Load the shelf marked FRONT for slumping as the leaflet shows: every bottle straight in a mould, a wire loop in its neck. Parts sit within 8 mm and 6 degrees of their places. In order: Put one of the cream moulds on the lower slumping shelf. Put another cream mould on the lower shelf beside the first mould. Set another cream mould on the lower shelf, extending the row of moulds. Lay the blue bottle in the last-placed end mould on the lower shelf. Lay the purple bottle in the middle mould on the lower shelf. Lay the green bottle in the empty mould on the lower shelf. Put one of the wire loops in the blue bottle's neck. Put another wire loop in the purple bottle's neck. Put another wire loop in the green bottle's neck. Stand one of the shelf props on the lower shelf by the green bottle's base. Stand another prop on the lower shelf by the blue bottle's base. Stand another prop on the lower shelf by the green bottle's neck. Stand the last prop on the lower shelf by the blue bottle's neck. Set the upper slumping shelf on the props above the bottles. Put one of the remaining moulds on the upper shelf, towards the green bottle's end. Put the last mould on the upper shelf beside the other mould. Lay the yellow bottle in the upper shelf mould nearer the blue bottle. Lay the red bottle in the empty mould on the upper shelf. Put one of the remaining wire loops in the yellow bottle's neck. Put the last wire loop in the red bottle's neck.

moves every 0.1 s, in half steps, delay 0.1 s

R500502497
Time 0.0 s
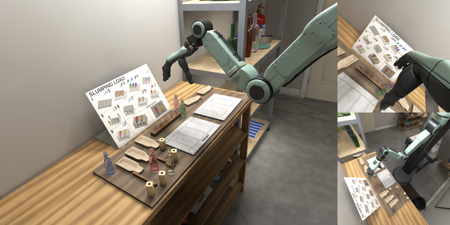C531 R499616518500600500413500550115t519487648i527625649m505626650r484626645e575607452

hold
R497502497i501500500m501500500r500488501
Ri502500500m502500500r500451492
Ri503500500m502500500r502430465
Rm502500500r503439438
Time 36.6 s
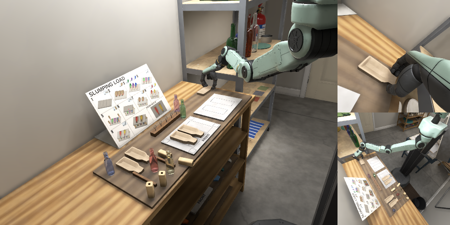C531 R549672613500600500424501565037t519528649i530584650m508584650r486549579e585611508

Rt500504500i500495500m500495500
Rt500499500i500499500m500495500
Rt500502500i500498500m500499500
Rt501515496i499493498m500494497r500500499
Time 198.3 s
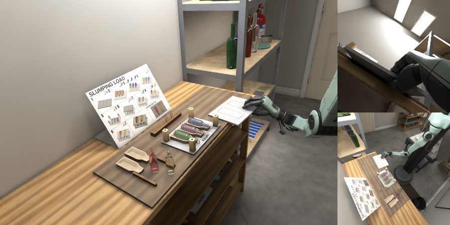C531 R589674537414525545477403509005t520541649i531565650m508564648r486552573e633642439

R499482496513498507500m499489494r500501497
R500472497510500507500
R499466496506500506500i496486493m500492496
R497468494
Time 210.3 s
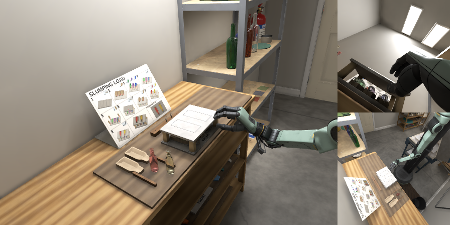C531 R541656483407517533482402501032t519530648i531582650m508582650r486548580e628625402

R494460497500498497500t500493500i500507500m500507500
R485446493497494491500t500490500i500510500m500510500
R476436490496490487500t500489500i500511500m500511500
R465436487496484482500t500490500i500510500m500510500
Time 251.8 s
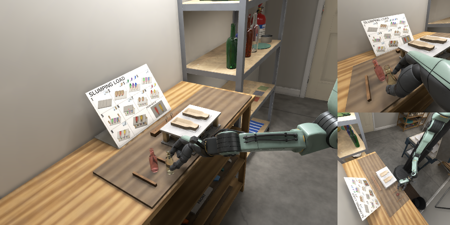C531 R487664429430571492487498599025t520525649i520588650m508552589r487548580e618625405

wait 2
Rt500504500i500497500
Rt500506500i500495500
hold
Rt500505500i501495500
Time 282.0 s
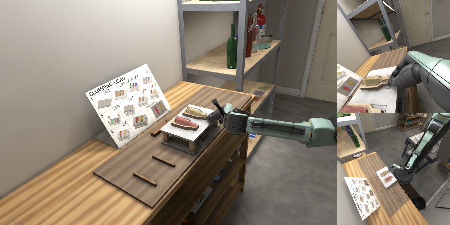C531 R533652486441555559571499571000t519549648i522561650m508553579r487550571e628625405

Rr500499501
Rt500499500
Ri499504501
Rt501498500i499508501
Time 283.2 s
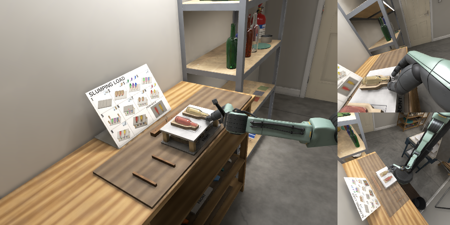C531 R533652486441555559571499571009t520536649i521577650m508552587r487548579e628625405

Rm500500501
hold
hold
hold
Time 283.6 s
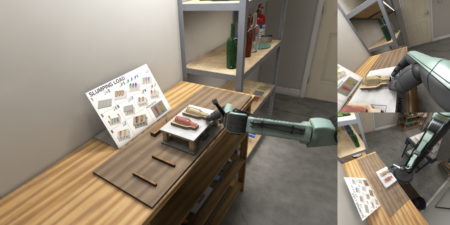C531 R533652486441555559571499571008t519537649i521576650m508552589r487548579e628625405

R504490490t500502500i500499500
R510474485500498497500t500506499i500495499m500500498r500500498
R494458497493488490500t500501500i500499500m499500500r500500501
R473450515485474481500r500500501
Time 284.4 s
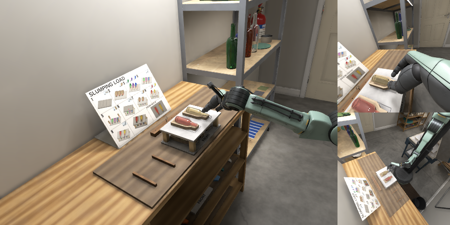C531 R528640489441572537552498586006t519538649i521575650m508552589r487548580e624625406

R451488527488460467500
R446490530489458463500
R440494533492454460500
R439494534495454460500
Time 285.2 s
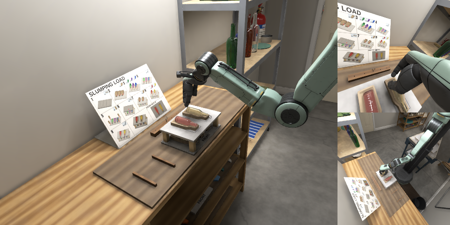C531 R505637501481598499485499599006t519538649i521575650m508552589r487548580e590616427

R439506526513454462500
R439514526518454464500
R439520523522454465500
R439528520523454467500
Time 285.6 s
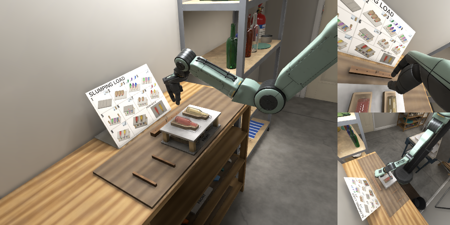C531 R493638508511599507451500587006t519538649i521575650m508552589r487548580e574606435

R443540519526454469500
R453554515525462476500
R467560509519472485500
R480552502513484493500
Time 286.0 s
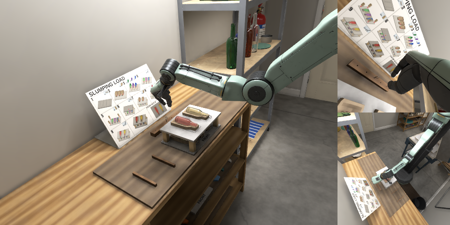C531 R481646513528591530425501566006t519538649i521575650m508552589r487548580e565598436

R490540498507492499500
R496526499
R499516499
hold
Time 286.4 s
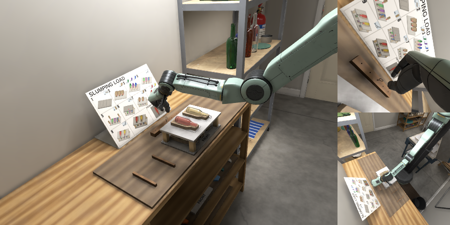C531 R479653515528588538420500560006t519538649i521575650m508552589r487548580e564598436

R497506497
hold
hold
hold
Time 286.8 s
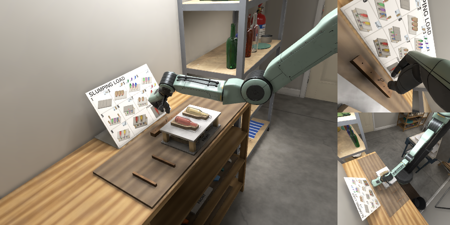C531 R479654514528588538420499560006t519538649i521575650m508552589r487548580e564598436

R497518497
R499532496
R500538497499500499500
R499540499
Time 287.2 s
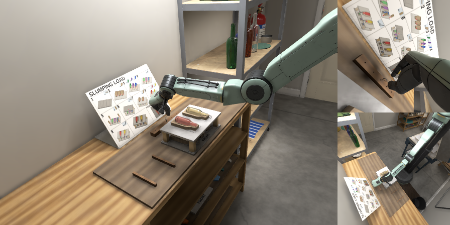C531 R479659514528588538420500560006t519538649i521575650m508552589r487548580e564598436

R499532499
R497522497
R497514497
R497510497
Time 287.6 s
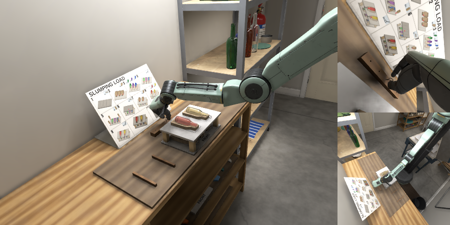C531 R479664514528588537420500560006t519538649i521575650m508552589r487548580e563597437

R499508499
R497504500
hold
hold
hold
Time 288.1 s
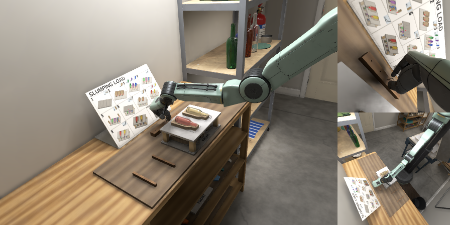C531 R479665514528588537420500560006t519538649i521575650m508552589r487548580e563596437

hold
Rt500503500i500497500
Rt500505500i500495500
hold
Rt500504500i501495500
Rt500504500i501494500
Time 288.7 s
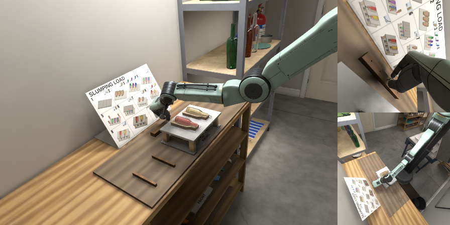C531 R479665514528588537420500560000t520542649i521571650m508552589r487548580e563596437

Rt500504500
Rt500504500i501494500
Rt500504500i500496500
Rt500502499i500497499
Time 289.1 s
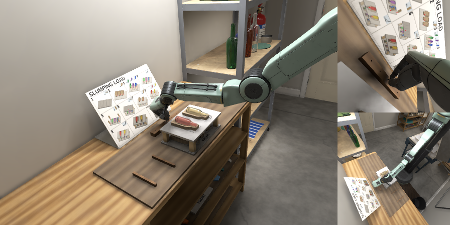C531 R479665514528588537420500560000t520547649i522565651m508552589r487548580e563596437

Rt500506498i501493498m500500497r500501497
Rt500507498m500500496r500500496
Rt501509498i501496499
Rm500500496r500500497
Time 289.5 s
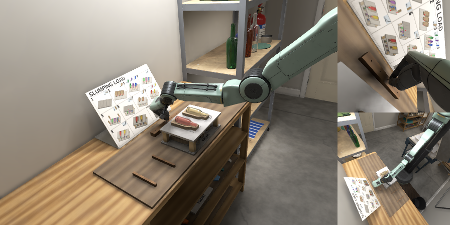C531 R479665514528588537420500560000t520548649i523561650m508552587r487549577e563596437

R499494499t501507498i501494498m500500496r500500497
R499478499m500500496r500500497
R500454497m500500497r500500497
R500430494
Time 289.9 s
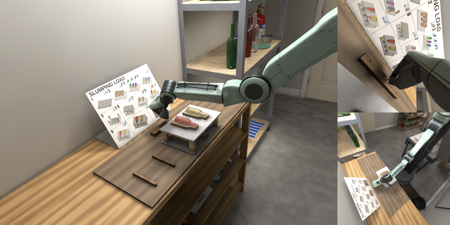C531 R479663514528588537420500560000t520550649i523562650m508552582r487548574e563597436

R507416487493508504500m500501498r500501498
R519412479486522511500
R529416472481530518500
R536434463477538525500r500501499
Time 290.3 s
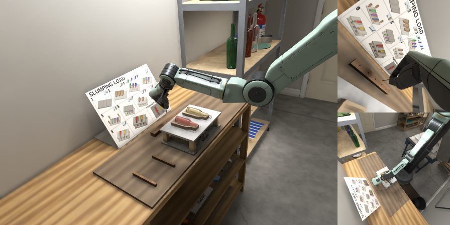C531 R481644512526592531425499566000t520550649i523561650m508553579r487549571e566600435

R542454457475542529500
R546470456477544531500
R548480454480546534500
R546490453484546535500
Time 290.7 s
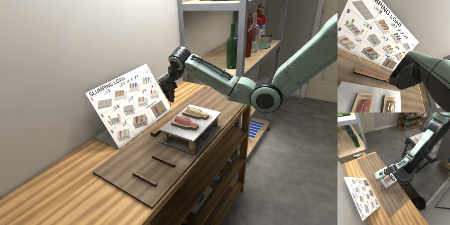C531 R490633502510599508448498585000t520550649i523561650m508553579r487550570e573606433

R548496451487544535500
R548500451488544537500
R546504450492544538500
R548508449496544540500
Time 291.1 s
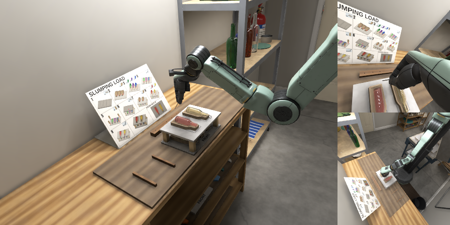C531 R500630492482598498480498598000t520550649i523561650m508553579r487550570e587615425

R546512447499546540500
R545514446503546538500
R542518446506542535500
R539520448508540534500
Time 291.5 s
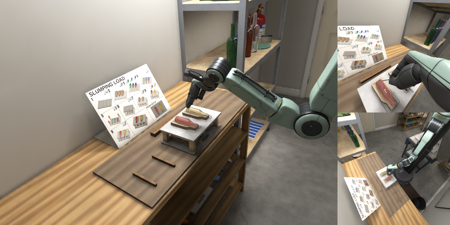C531 R510631481453588509515498599000t520550649i523561650m508553579r487550570e605623414

R536522451511538531500
R533528454514536529500
R531534454515536527500
R529540455514534526500
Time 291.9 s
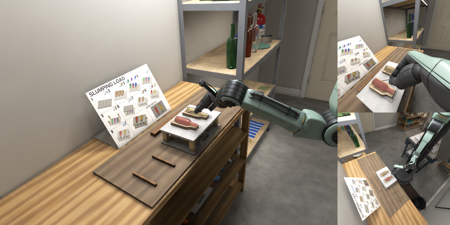C531 R519634472439572531543498590000t520550649i523561650m508553579r487550570e621625406

R525550457515532524500
R522556462515530519500
R515554475511520512500
R506546486506510506500
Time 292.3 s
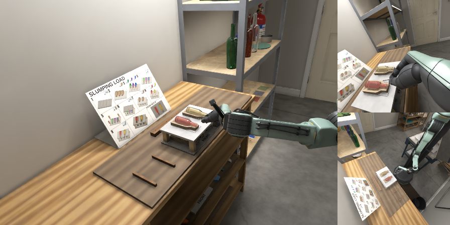C531 R525642464437555555565498576000t520550649i523561650m508553579r487550570e626625405

R502534493501504501500t501505499i500496499
R500522497500502500500t502504499i500497499m500500501r500500501
R499514499m500499502r500500502
R497510497
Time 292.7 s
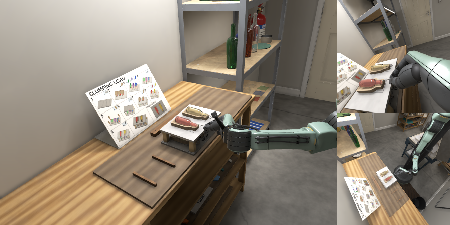C531 R527649462438551560569498573000t520549649i522562650m508553579r487550570e626625405

R497508497m500500502
hold
hold
R499504499
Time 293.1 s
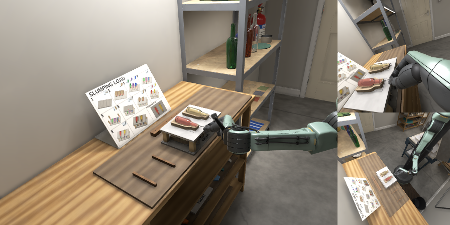C531 R527650462438551559569498573000t520548649i523561650m508553582r487550572e626625405

hold
hold
R499506499
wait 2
R491502503497496497500
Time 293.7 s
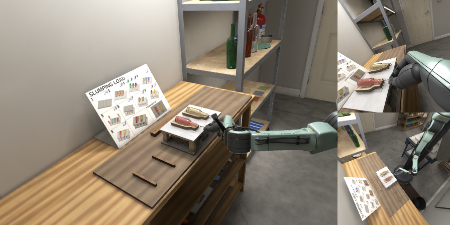C531 R527651462438551559569498573000t520548649i523561650m508553582r487550572e626625405

R487500507494492497500
R479502512496494499500
R473504518
R473506518
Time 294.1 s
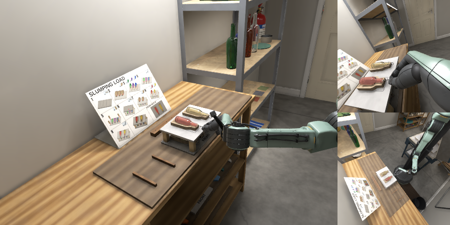C531 R524651464437554556566499575000t520548649i523561650m508553582r487550572e626625405

R479506512
R487508507
R493506501
R496506499
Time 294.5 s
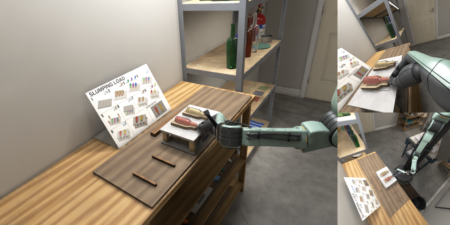C531 R520651467437554556566499575000t520548649i523561650m508553582r487550572e621625405

hold
hold
hold
Rt500503499i500499500
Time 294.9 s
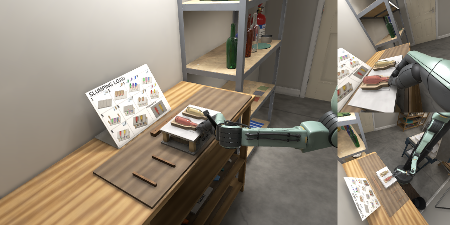C531 R520652467437554556566499575000t520548649i523561650m508553582r487550572e621625405

Rt500499500i500501500
hold
hold
Rt500499500i500501500
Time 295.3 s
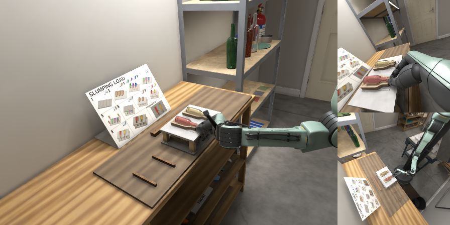C531 R520652467437554556566499575000t520547649i522562650m508553582r487550572e621625405

Rt500498500
Rt500494500i499505501
Rt500492500i499509501m500500504r500499504
Rt500489500i498511500m500499506r500498505
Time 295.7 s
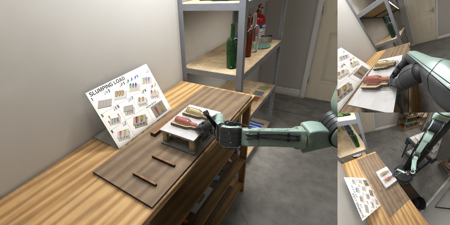C531 R520652467437554556566499575000t519544649i522565651m508553582r487550572e621625405

Rt500489499i499509499r500499506
Rt500496500m500500503
Rt500501500i500502500m500500502
Rr500500501
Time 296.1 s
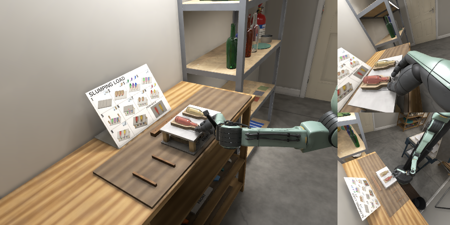C531 R520652467437554556566499575010t519534649i521575650m508552588r487549579e621625405

hold
hold
R507494490t500499500i500502500
R517484483t500495500i499505500
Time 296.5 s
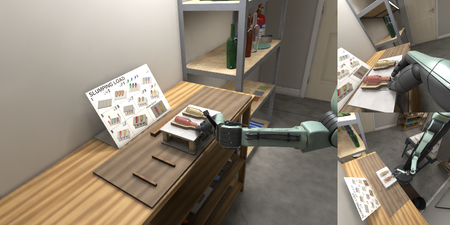C531 R520651467437554556566499575008t520537649i521575650m508552589r487549579e621625405

R527470474t500492500i499508500
R535456470t500489500i499510500
R539448468t500489500i499511500
R539448468t500488500i499512500
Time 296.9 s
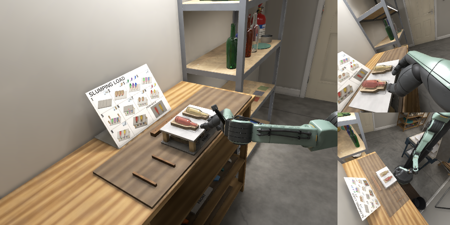C531 R527643462437554555566499575022t519528649i520584650m508552589r487549579e627625405

R533456471t500488500i499511500
R525466476t500488500i500511500
R514476483t500489500i500511500
R509486489t500489500i500511500
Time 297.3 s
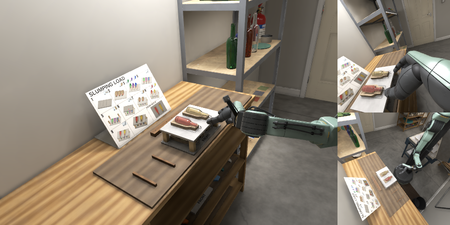C531 R535633456437554555566499576043t519513649i519599650m508552589r487549579e633625406

R504494493t500489500i500511500
R501498496t500488500i500511500
Rt500488500i500511500
R497502497t500489500i500511499
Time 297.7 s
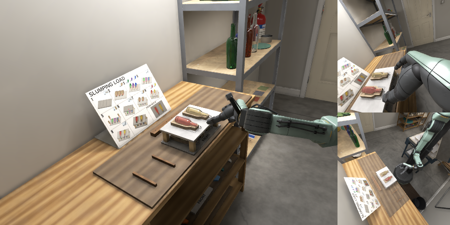C531 R536631455437554556566499575065t519499649i519614650m508552589r487549579e634625406

Rt500490499i500509498
hold
hold
hold
